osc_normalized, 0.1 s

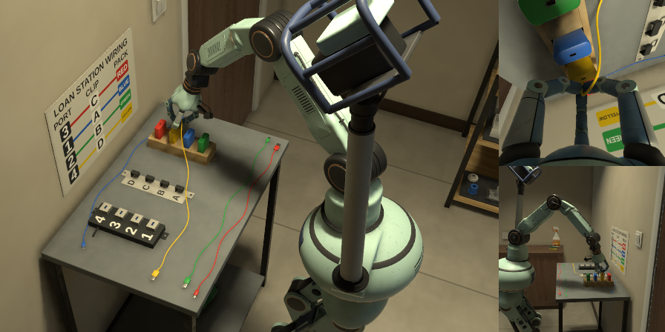R 564 -181 101, 31 11 -95, 71 64 30, 4, tips 0 -9 133, 8 5 133, -11 6 134. Base. Camera -127 1180 1435, 22 -67 -70, -93 -36 5

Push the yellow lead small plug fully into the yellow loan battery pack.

[0.008, 0.002, 0.001, -0.024, 0.064, 0.000, 1.00, 0.000, 0.000, 0.000, 0.000, 0.000, 0.000, 0.000, 0.000, 0.000, 0.000, 0.000, 0.000]
